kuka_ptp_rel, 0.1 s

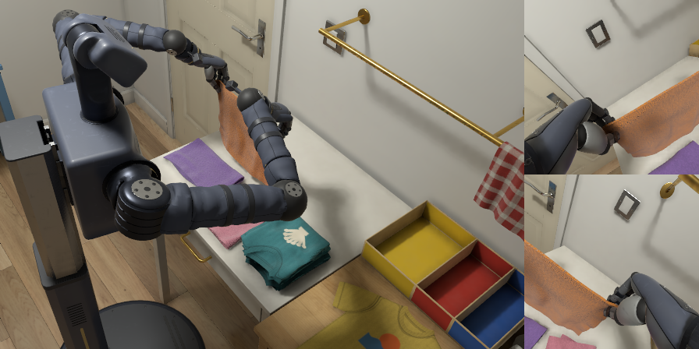R joints 76 9 -77 97 40 -81 69, 548 108 1058, 7 12 -99, 95 28 10, 0, tips 15 40 125, 20 53 126, 4 51 126, -13 47 122, -27 49 109. L joints 23 91 -27 125 60 -49 57, 486 364 1059, 14 -16 -98, -98 -14 -12, 0, tips 17 -42 123, 21 -57 125, 3 -52 124, -13 -50 122, -27 -52 109. Torso joints 752. Base. Camera -91 -1002 2095, 35 63 -69, 90 -44 6

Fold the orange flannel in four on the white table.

R: PTP_REL {A1 0.43, A2 -0.05, A3 -0.86, A4 -0.64, A5 0.26, A6 0.91, A7 0.34}
L: PTP_REL {A1 -0.05, A2 -0.90, A3 -0.09, A4 -0.45, A5 -0.56, A6 -0.27, A7 -0.27}
SET_torso({t1 -1.3})
